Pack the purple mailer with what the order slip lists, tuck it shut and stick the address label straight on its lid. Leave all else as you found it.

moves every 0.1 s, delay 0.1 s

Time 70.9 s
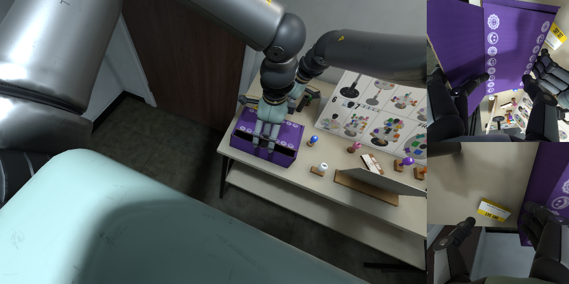C561 R563643378477596515466506406085t500449645i523555646m500551646r477550646e584538295 L548624337518598504540489591063t500556648i523426642m500476647r477424642e470518341 E525560

Ri500502500 Lt500507500m500488501r500489495
Ri500501500
Ri500500501
hold
Ri500499501
Ri500498500
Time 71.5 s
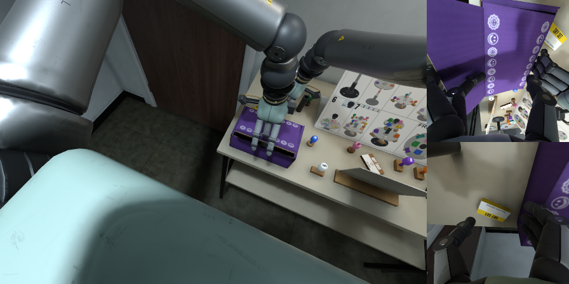C561 R563643378477596515466506406084t500449645i523554647m500550646r477550646e584538295 L548624337518598504540489591077t500564648i523413636m500470647r477411636e470518341 E525560

Ri500498500
Ri500497500 L500500499
hold
Ri500498500 L501500499
hold
Lt500508498i500504504m500491499r500502503
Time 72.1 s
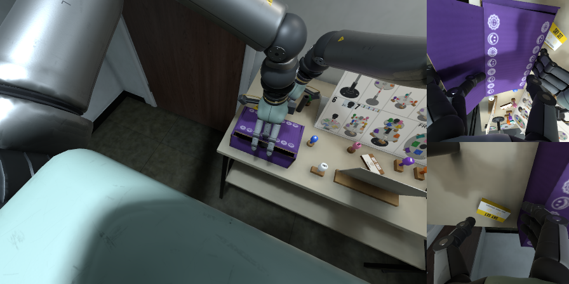C561 R562643378477596515466506406084t500448645i523549647m500550646r477550646e584538295 L548624337518598504540489591077t500564648i523413636m500470647r477411636e470518341 E525560

hold
Ri500502500 L500500497499500501500t500508498
L498500491497500503500t500508497i500505504m500489499r500503503
L496500486495500505500t500507497i500505504m500487500r500504503
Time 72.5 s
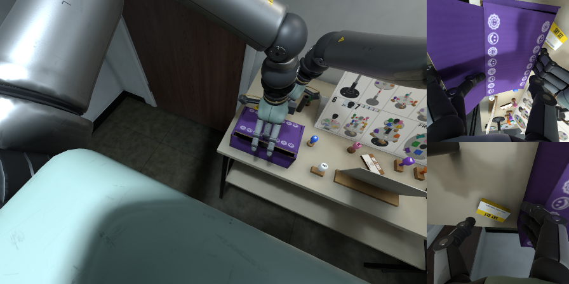C561 R562643378477596515466506406084t500448645i523548647m500550646r477550646e585538295 L548624337517598504540490591083t500571647i523411637m500470646r477411638e471518341 E525560

Ri500503500 L495502483495500506500t500507497i500505504m500486501r500503503
L494506483496500506500
Ri500501500 L494509484497500506500t500504499i500495498m500491501r500492496
L495511487498500504500i500492496m500489499r500490494e512505498
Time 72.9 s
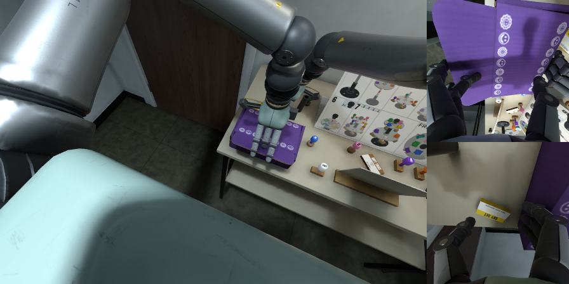C561 R562643378477596515466507406084t500448645i523551647m500550646r477550646e585538294 L546626330509600497540499591099t500578644i523415640m500461647r477414641e474519340 E525560

Ri500499500 L496514490500500502500t500501500i500490494m500489499r500491494
L497514493501500501500t500499500i500492495m500490498
L497513494502500501500m500496499
L498513495502501500500t500498500i500498499m500502499
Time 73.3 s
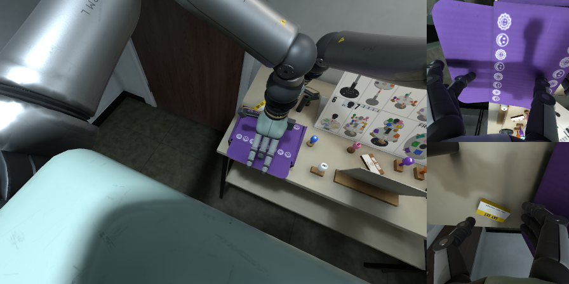C561 R562643378477596515466507406084t500449645i523550647m500550646r477550646e585538294 L544631326505600496540502592112t500581643i523405635m500451646r477404635e478521340 E525560

L499512496502501499500t500498500m500509500
L499510497502500499500i500501501m500511501
L499506498t500498501m500508502
Lt500498501m500506503
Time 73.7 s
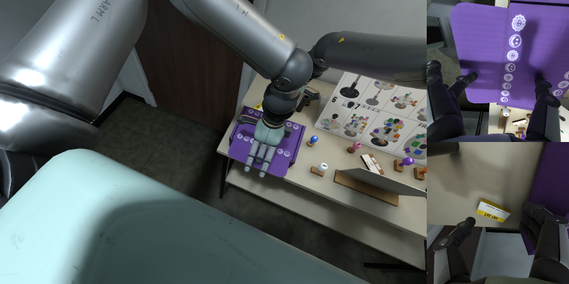C561 R562643378477596515466507406084t500449645i523550647m500550646r477550646e585538294 L543637325505600499541499591104t500579643i523403634m500457645r477404634e479524340 E525560

Lt500499501
Lm500498502
Lm500492500
Lm500489499
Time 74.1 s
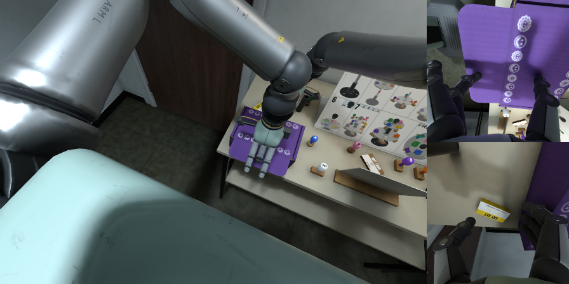C561 R562643378477596515466507406084t500449645i523550647m500550646r477550646e585538294 L543637325505600499541499591098t500578644i523404634m500462648r477404634e479525341 E525560

Lm500492498
L500500499t500501500m500494497
L500503499m500495497
L500505500502500499500m500498498
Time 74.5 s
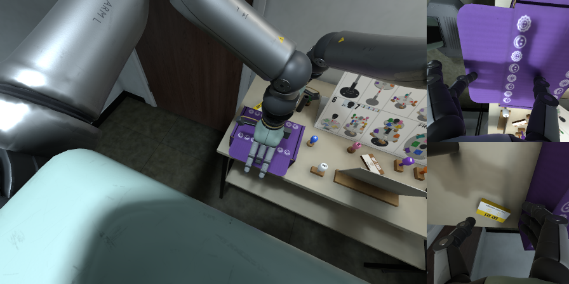C561 R562643378477596515466507406084t500449645i523550647m500550646r477550646e585538294 L544637325505600499541499591105t500578644i523404634m500455646r477404634e479525340 E525560

L500505500503500498500m500501500
L500506499505500498500t500502499m500504502
L500507499507500497500t500503498m500505503
L500506499508500497500t500504497m500505503
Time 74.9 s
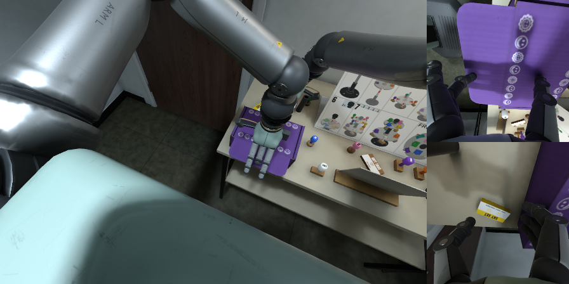C561 R562643378477596515466507406084t500449645i523550647m500550646r477550646e585538294 L544639326507600503540494591107t500579644i523404634m500454644r477404634e480526340 E525560

L500505500508500496500t500501499m500505503
L500505501508500496500t500498501m500505502
L501505501509500496500t500496502
L501505502509500496500m500504499
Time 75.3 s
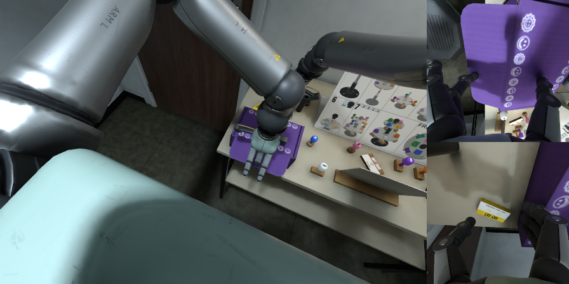C561 R562643378477596516466507406084t500449645i523550647m500550646r477550646e585538295 L544642326512598514540482590107t500581642i523404634m500457648r477404634e482527340 E525560

L502504504508500496500m500501498e508502497
L503503505508500496500m500497498e508502497
L503502506507500497500m500497497e507501497
Ri500502499 L503502506506500497500m500500498
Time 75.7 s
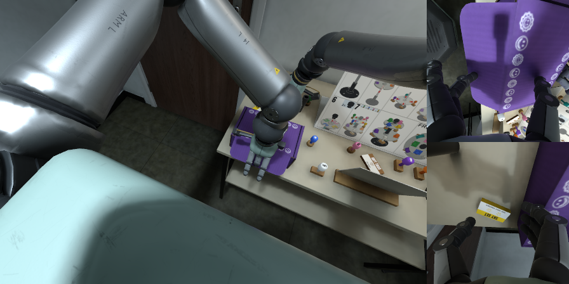C561 R562643378477596515466507406084t500449645i523549647m500550646r477550646e585539295 L545644328517595525539470587106t500578644i523404634m500454646r477404634e485527339 E525560

L503501507m500505499
L503500507503499498500m500511501
L503500506503499499500m500509502
Ri500505500 L502499505m500508502
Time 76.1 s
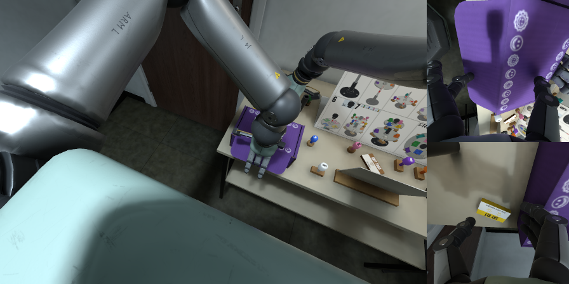C561 R562643378477596515466507406084t500448645i523547646m500550646r477550646e585538295 L546644330520593530538464585111t500578644i523404634m500449644r477404634e486527339 E525560

Lm500508502
Ri500506500 Lm500509502
Lm500511501
Ri500507499
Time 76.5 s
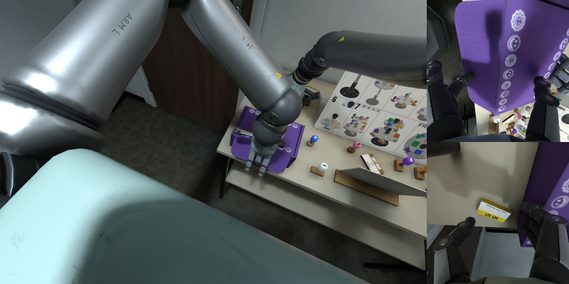C561 R562643378477596515466507406084t500448645i523547647m500550646r477550646e584538295 L546644331520593531538464585112t500578644i523404634m500449646r477404634e487527338 E525560

hold
L501499503
Ri500507499 L502499505
Ri500508499 L503499506
L503498506
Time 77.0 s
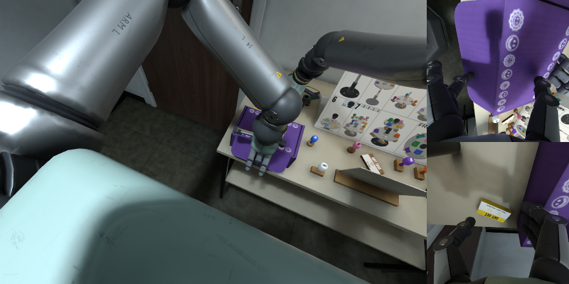C561 R562643378477596516466507406084t500448645i523548647m500550646r477550646e584538295 L547644332520593531538464585111t500578644i523404634m500449646r477404634e486527338 E525560

L501497502500499500500
Ri500509499 L497496494499499500500
L494493487497500501500
L492488483494500503500m500509501
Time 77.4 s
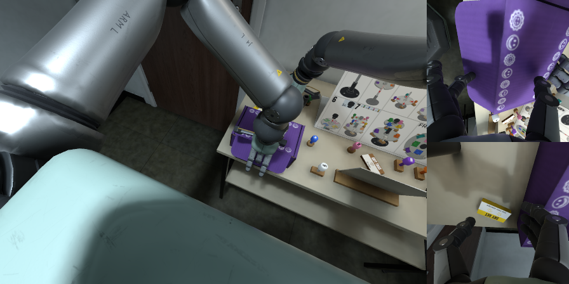C561 R562643378477596515466507406084t500448645i523550647m500550646r477550646e584538294 L546643330519594529538466586108t500578644i523404634m500452646r477404634e486527338 E525560

L493481484490500504500m500507501
L495473490487500506500m500506501
Ri500502499 L498466498486500507500
Ri500500499 L501463503489500505500m500502500e485479498
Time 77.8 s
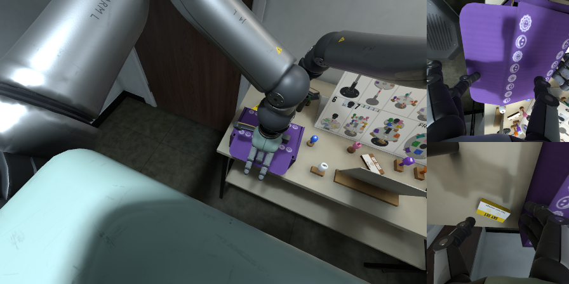C561 R562643378477596515466507406084t500448645i523555646m500550646r477550646e585538294 L544634325512598514540483590100t500578644i523404634m500460647r477403634e481522339 E525560

Ri500499500 L504463507491499504500
Ri500498500 L505464510493500505500
Ri500496501 L506466512493500505500
Ri500496501 L508469514494500506500
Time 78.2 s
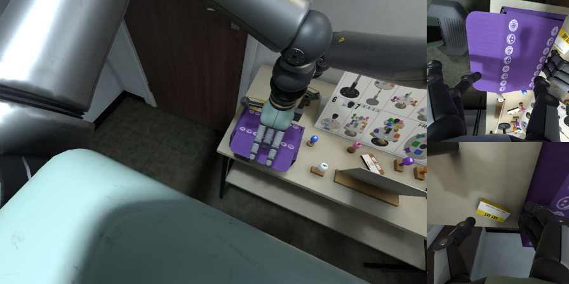C561 R562643378477596515466507406083t500449645i523554646m500550646r477550646e585538294 L545618328505600501540497591098t500578644i523404634m500462647r477403634e476513338 E525560

L508473515495500506500
Ri500498500 L507477513496500505500
L504484509497500503500
Ri500499500 L502491504
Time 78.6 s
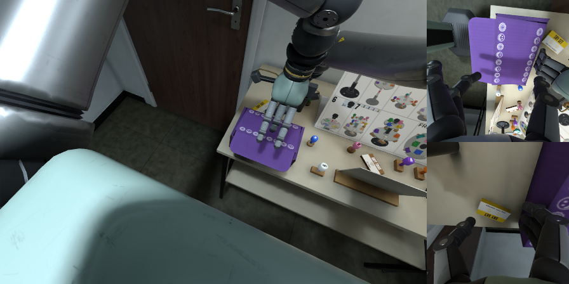C561 R562643378477596515466507406084t500449645i523551646m500550646r477550646e584538294 L548607334498600493540508591098t500578644i523404634m500462647r477403634e479508334 E525560

L499498500500500501500
hold
hold
Lt500497500i500509506m500511500r500508506
Li500513509r500513509
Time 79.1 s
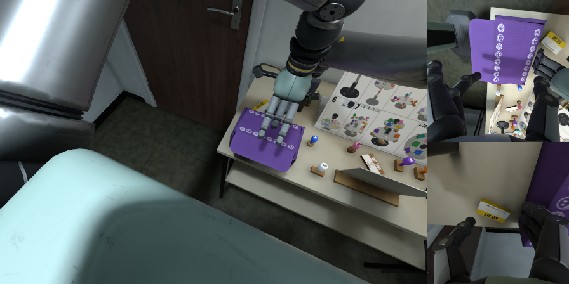C561 R562643378477596515466507406084t500448645i523550646m500550646r477550646e585538294 L548606335497600492540509591098t500578644i523404634m500462647r477403634e480508333 E525560

Lt500497500i500513509m500511500
Lt500495500i500514507m500507499r500511506
Lt500493501i500508504r500507504
Lt500492501r500506503
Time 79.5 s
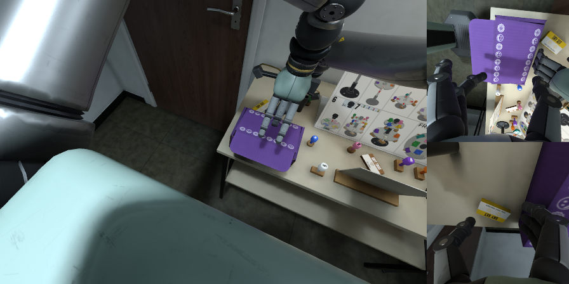C561 R562643378477596515466507406084t500448645i523550646m500550646r477550646e585538294 L548606335497600492540509591083t500574644i523417643m500473647r477416643e480508333 E525560

Lt500490501i500505502r500506502
Lt500490500r500503501
Lt500490500r500503501
Lt500493500i500504501r500505501
